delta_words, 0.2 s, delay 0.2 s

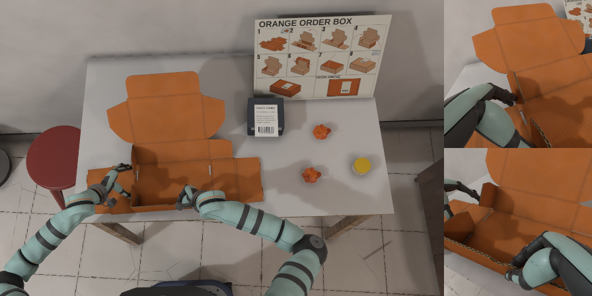R -166 1272 276, -56 77 -31, -4 35 94, 0, tips 13 30 104, 17 39 104, 7 42 104. L -327 1282 351, 59 81 5, 9 0 -100, 81, tips 12 11 103, 17 -89 104, 3 -90 105. Base. Camera 1326, -2 94 34, 100 3 0

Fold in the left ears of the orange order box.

R down 9 near 2 tipnear 1 open 1t504533482i498482490m497490494 L right 36 near 6 tipnear 3 cw 1 tipleft 14t502499500i501500500m500500500 B500500500
